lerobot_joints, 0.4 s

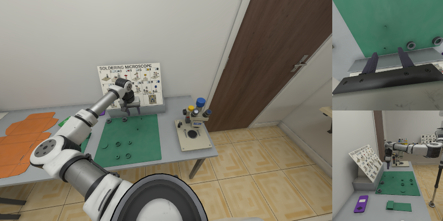R joints -63 85 86 95 96 90 146, 779 135 142, 9 -2 -100, -3 100 -2, 56. Torso joints 634. Base. Camera 250 -11 677, 69 -9 -72, -13 -99 0
{"j1.pos": -62.5, "j2.pos": 85.3, "j3.pos": 85.7, "j4.pos": 95.2, "j5.pos": 96.0, "j6.pos": 89.8, "j7.pos": 145.9, "grip.pos": 51, "t1.pos": 634.2, "forward.pos": 0.0, "left.pos": 0.0, "turn_left.pos": 0.0}

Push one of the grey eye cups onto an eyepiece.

{"j1.pos": -56.4, "j2.pos": 83.2, "j3.pos": 89.4, "j4.pos": 71.3, "j5.pos": 96.5, "j6.pos": 87.5, "j7.pos": 160.4, "grip.pos": 51, "t1.pos": 634.2, "forward.pos": 0.0, "left.pos": -0.1, "turn_left.pos": 0.0}
